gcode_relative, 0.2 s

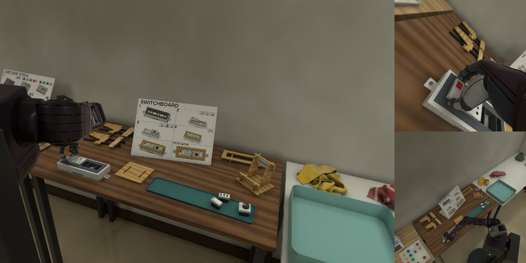R 566 30 56, 0 0 -100, 91 -42 0, 39, tips 12 13 104, 20 65 105, 5 65 105, -8 36 47, -18 35 42. Base. Camera -510 -399 722, 89 -13 -44, -11 -99 7

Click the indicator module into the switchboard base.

G91 G1 X-0.6 Y0.1 Z-5.1 A0.0 B0.0 C0.0 S24.3
